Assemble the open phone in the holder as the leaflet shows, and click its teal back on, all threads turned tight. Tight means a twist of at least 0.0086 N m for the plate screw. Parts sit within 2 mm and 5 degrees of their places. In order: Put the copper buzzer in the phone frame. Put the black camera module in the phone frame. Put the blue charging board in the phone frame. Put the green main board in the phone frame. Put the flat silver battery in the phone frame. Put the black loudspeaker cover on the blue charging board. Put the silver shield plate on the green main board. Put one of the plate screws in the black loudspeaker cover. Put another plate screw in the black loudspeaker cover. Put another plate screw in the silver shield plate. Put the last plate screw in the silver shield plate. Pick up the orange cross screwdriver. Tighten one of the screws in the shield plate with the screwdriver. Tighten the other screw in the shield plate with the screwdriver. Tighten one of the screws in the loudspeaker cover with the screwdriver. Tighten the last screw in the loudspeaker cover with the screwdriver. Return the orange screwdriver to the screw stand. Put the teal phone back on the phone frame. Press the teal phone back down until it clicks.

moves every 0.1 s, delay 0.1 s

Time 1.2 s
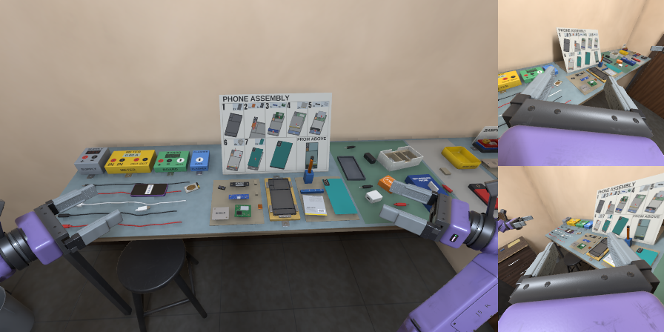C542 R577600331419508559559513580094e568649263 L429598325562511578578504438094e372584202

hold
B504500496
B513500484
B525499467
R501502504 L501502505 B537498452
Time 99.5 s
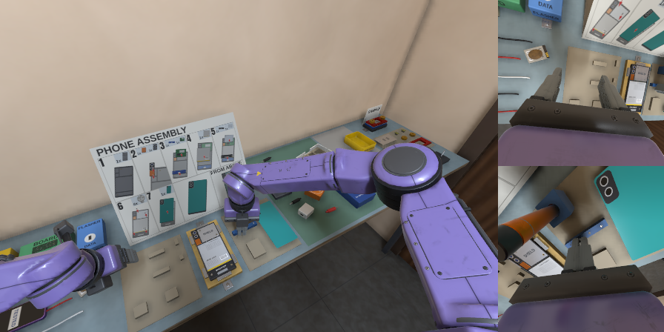C542 R497661348498600500600502507004e567570316 L425640311491587548589485544069e380549234

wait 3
R500498500
R500495500
R500489499
R499485495
R496486482
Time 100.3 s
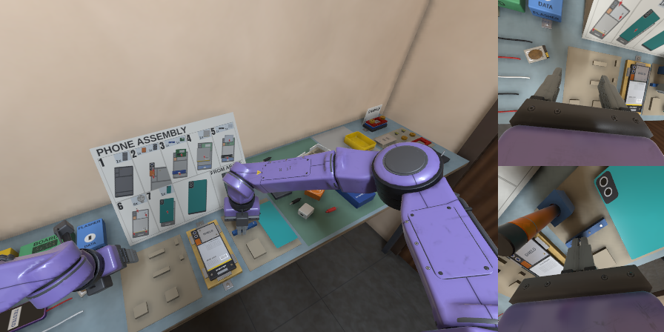C542 R497659348498600500600502507004e568570316 L425640311491587548589485544069e380549234

R493490467
R490494452500500499500
R489498445500500498500
R490500448
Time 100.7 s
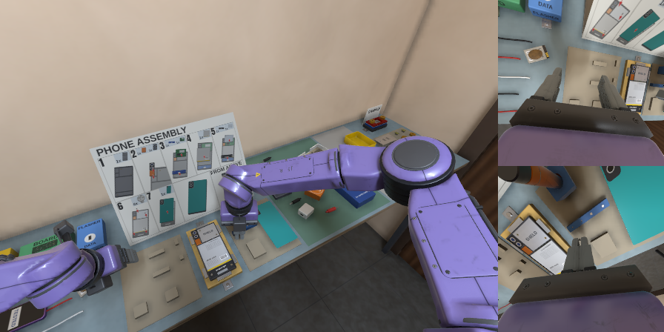C542 R495656339498600500600502507004e569566315 L425640311491587548589485544069e380549234

R491501456
R493502466
R495503474
R497506482e494499500
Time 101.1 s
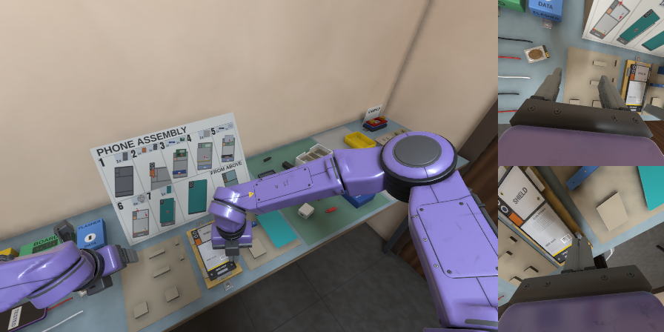C542 R492656324500600501600500507004e568564315 L425640312491587548589485544069e380549234

R498508488
R499507494
hold
hold
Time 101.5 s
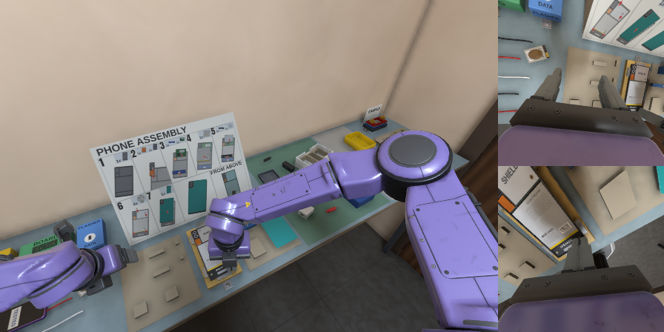C542 R492658319500600500600500507004e566564315 L425640311491587548589485544069e380549234

hold
R500500500
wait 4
R500501500501500500500
hold
R500501500
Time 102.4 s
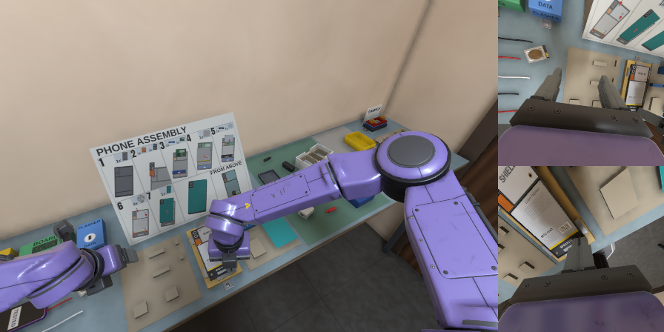C542 R491658319500600500600500507004e566564315 L425640311491587548589485544069e380549234

R500501500501500501500
hold
hold
hold
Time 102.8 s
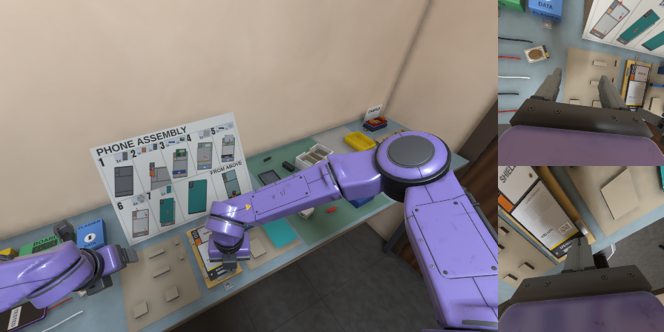C542 R491659319499600502600501507004e566564315 L425640311491587548589485544069e380549234

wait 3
R500501500
hold
hold
R500501500
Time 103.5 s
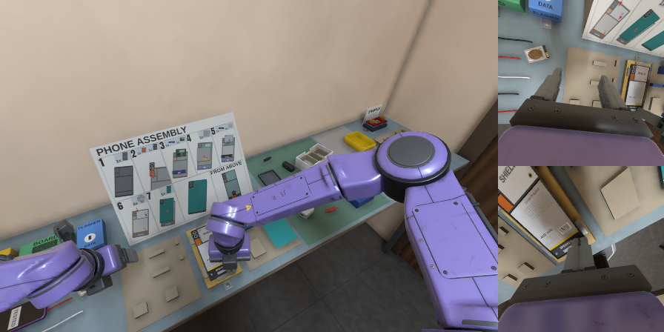C542 R491659319499600502600501507004e566564315 L425640311491587548589485544069e380549234

hold
hold
hold
hold
R500501500
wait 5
R500501500500500500506
hold
hold
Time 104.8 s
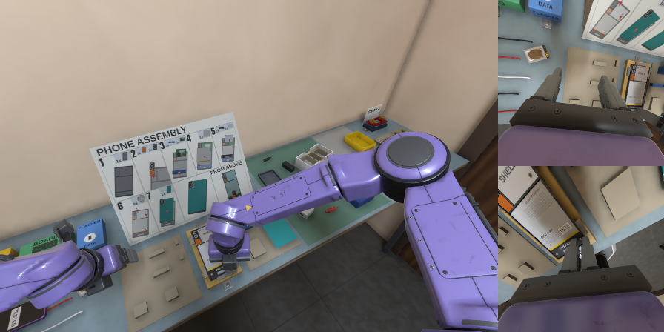C542 R491659319499600502600501507010e566564315 L425640312491587548589485544069e380549234

hold
R500500500
R500498500
R501495501
R501490502
R504489509500499500500
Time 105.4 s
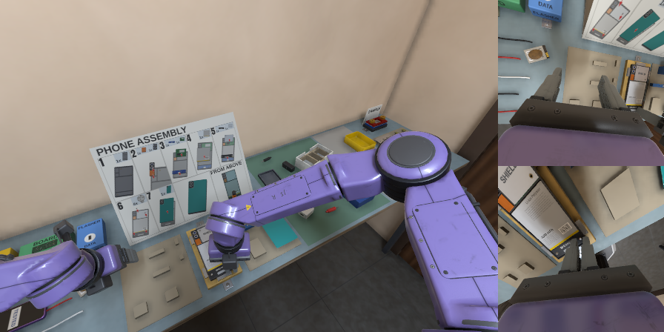C542 R491658319499600502600501507010e566564315 L425640311491587548589485544069e380549234

R507490520500497500500
R511494531500493499500
R514497539499488499500
R515499541499483499500
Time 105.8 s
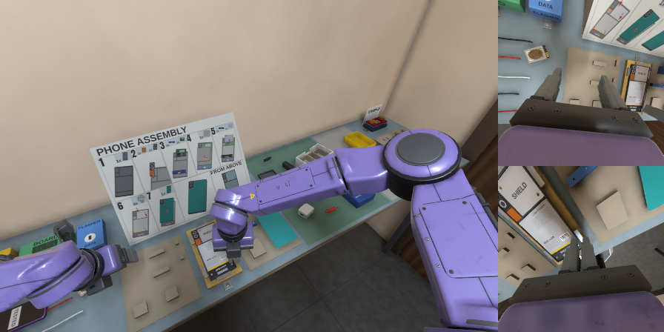C542 R494655326499600502599500512010e568563315 L425640312491587548589485544069e380549234

R516500541499480500500
R515501539499480499500
R515501538500482499500
R513502536500486499500
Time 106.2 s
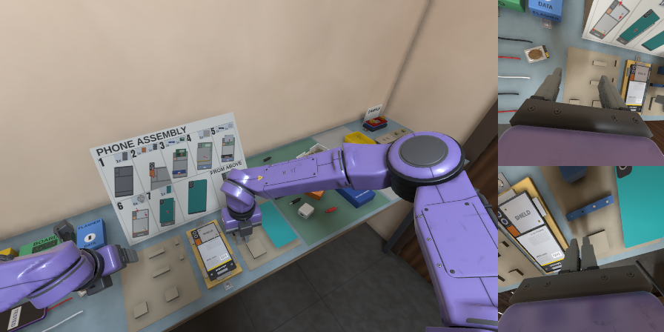C542 R499655339500600500594500533010e570564315 L425640311491587548589485544069e380549234

R512503532
R509506525500496500500
R506509517
R504509509
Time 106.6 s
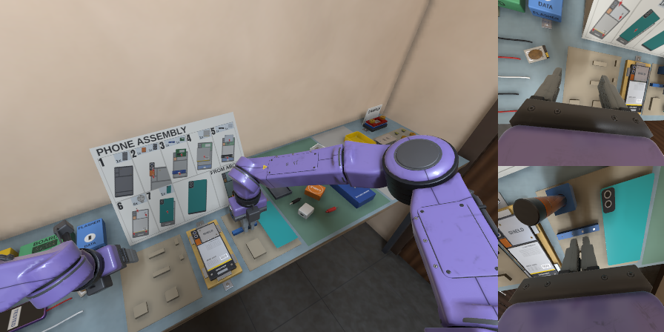C542 R502657350500600500591500542010e570566315 L425640311491587548589485544069e380549234

hold
hold
hold
hold
hold
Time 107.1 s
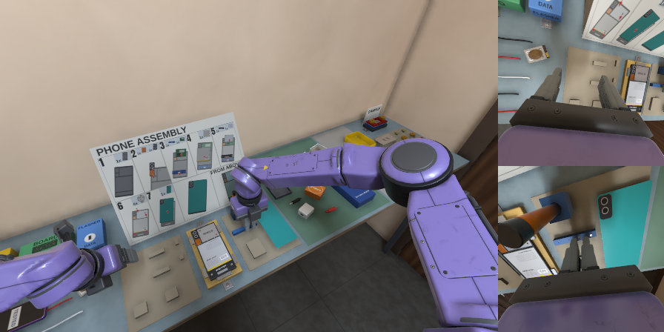C542 R503659351500600500591500542010e570568315 L425640311491587548589485544069e380549234

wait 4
R499502500
R499504499
R499506499
R500506499
R500504500
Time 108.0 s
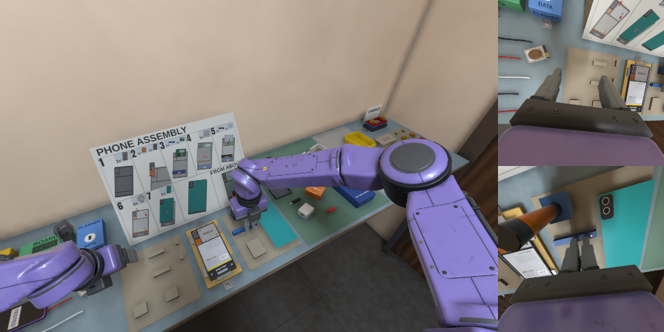C542 R503660351500600500591500542010e569568315 L425640311491587548589485544069e380549234

hold
hold
hold
hold
R500500500500500500497
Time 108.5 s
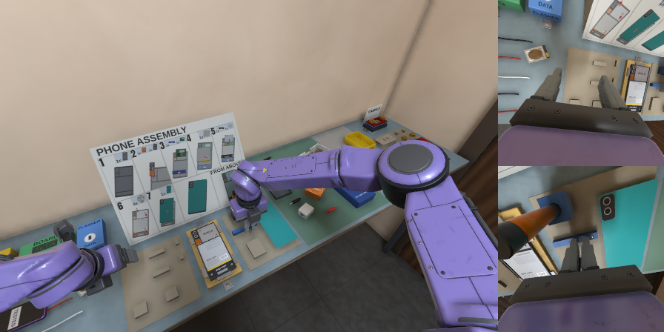C542 R502661351500600500591500542010e569569316 L425640311491587548589485544069e380549234

hold
R500500500500500500497
hold
hold
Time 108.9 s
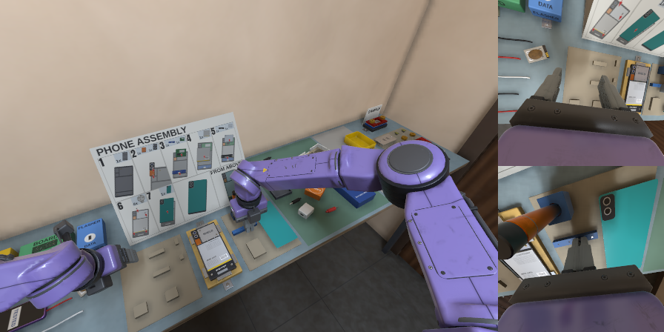C542 R502661351500600500591500542003e569569316 L425640311491587548589485544069e380549234

R500500500500500500509
hold
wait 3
R500498500
R500495500
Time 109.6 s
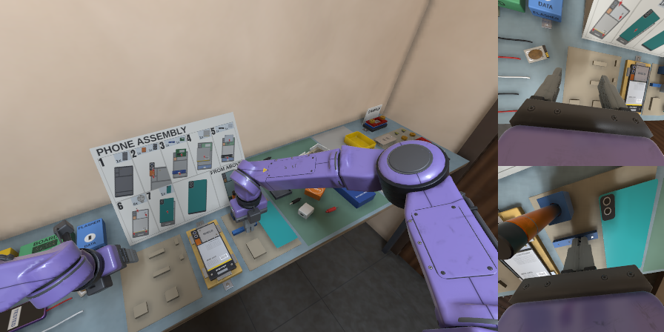C542 R502661351500600500591500542004e569569316 L425640311491587548589485544069e380549234

R499490500
R496486499
R484487497
R469489495
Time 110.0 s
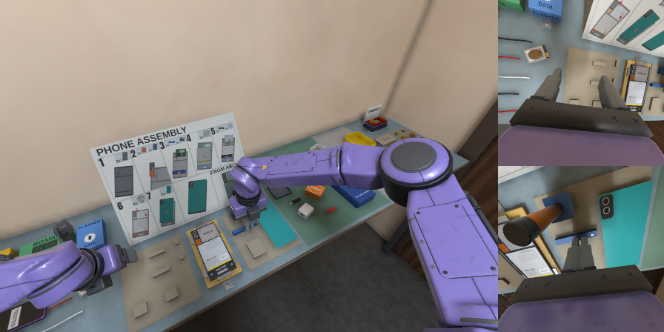C542 R501657351500600500591500542004e568567315 L425640312491587548589485544069e380549234

R453494493 L500500500
R443497492
R441500491
R444500492
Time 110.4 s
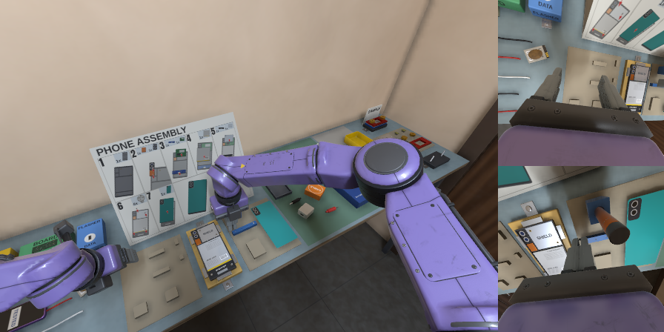C542 R487656349501600499591500542004e559568316 L426640311491587548589485544069e380549234

R453501493
R463501494
R472502496
R478503497
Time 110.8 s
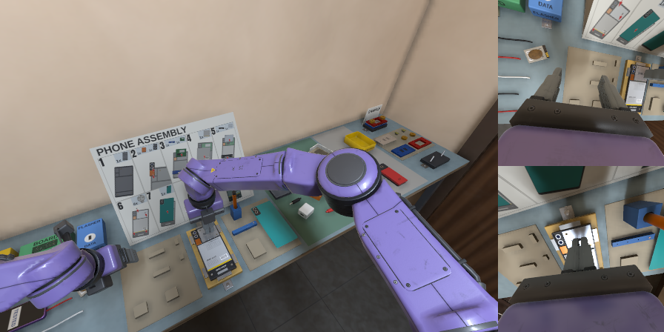C542 R472656346501600500591500542004e544571314 L426640312491587548589485544069e380549234

R485506498
R490508499
R495507499
hold
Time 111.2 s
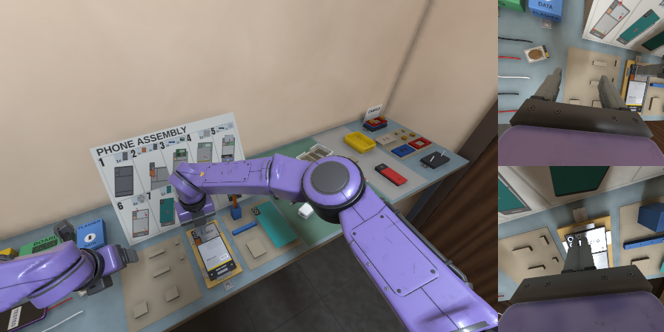C542 R467658345500600500591500542004e538574312 L426640312491587548589485544069e380549234

hold
hold
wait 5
R500500500500500502500
R499501500499500503500
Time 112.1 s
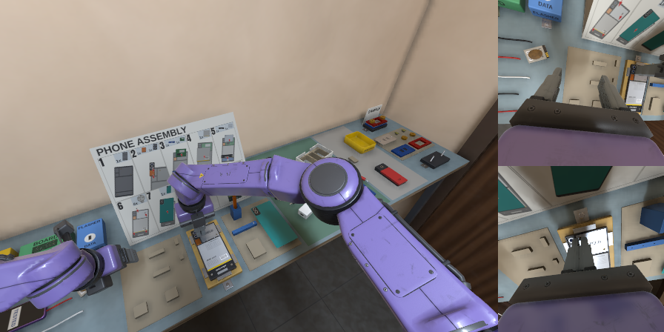C542 R466658345500600500591500542004e538575312 L426640312491587548589485544069e380549234

R499501501498500504500
hold
R500500500499500503500
hold
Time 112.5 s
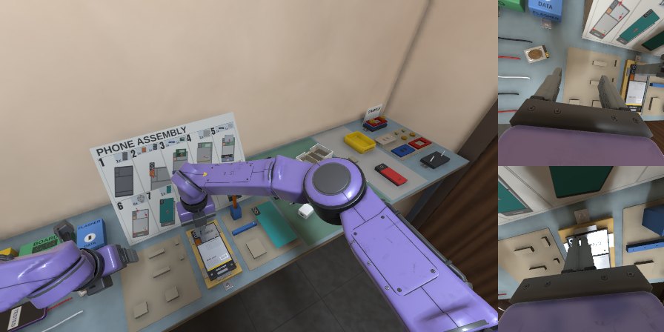C542 R466659346497600498591504542004e539576313 L425640311491587548589485544069e380549234

hold
R500500500
hold
hold
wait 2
